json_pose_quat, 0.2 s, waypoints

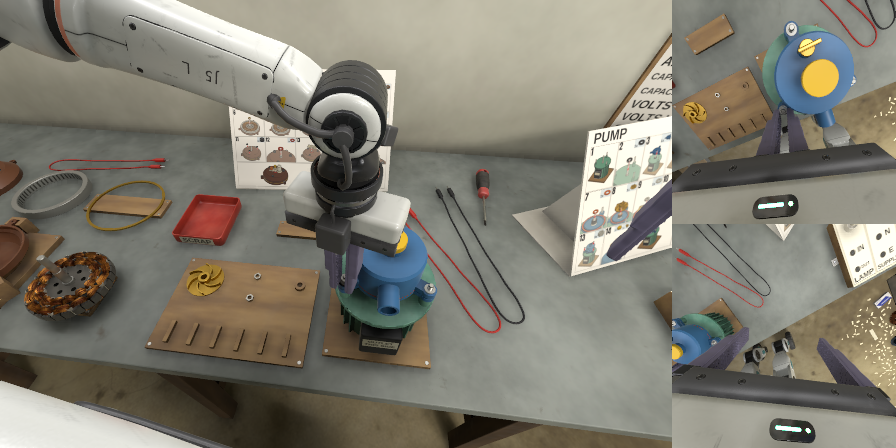R 380 -280 308, 0 0 -100, -50 -86 0, 128. L 374 71 181, 0 0 -100, -13 -99 0, 12. Base. Head 15 48. Camera 146 21 560, 65 17 -74, 26 -97 0
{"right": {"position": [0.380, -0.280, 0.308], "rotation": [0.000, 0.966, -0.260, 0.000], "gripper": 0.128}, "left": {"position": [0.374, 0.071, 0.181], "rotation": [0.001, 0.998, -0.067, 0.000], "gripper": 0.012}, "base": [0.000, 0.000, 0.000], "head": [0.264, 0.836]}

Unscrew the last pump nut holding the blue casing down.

{"left": {"position": [0.375, 0.068, 0.181], "rotation": [0.001, 0.998, 0.068, 0.001], "gripper": 0.027}, "head": [0.266, 0.835]}
